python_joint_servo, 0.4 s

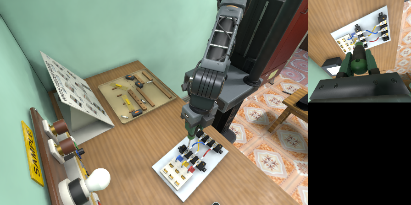R joints -31 28 89 0 64 127, 485 249 1015, -1 -1 -100, -99 12 0, 31. Torso joints 498. Base. Camera 796 447 1484, -41 -56 -72, -81 58 0
arm.servo_j([-0.533, 0.484, 1.555, -0.006, 1.112, 2.224])
arm.gripper.move(0.031)
torso.move(0.498)
base.move(0.000, 0.000, 0.000)

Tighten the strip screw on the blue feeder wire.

arm.servo_j([-0.537, 0.469, 1.577, -0.012, 1.094, 1.248])
arm.gripper.move(0.022)
